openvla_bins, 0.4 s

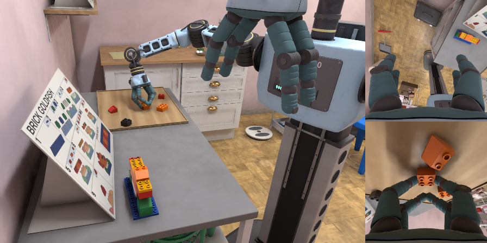R -162 -79 1200, 25 96 12, 74 -27 61, 25, tips 19 -20 130, 19 21 131, -19 6 126, -19 -5 126. L 90 -51 345, -4 89 45, -61 -38 70, 112, tips 19 66 131, 19 -66 131, -19 -66 131, -19 66 131. Base. Camera 511, 4 -89 -45

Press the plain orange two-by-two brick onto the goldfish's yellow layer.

135 111 65 128 136 132 23 128 128 128 128 128 128 128 128 128 128 128 128 128 128 128 128 128 128 255 128 128 128 128 128 128 128 128 128 128 128 128 128 128 128
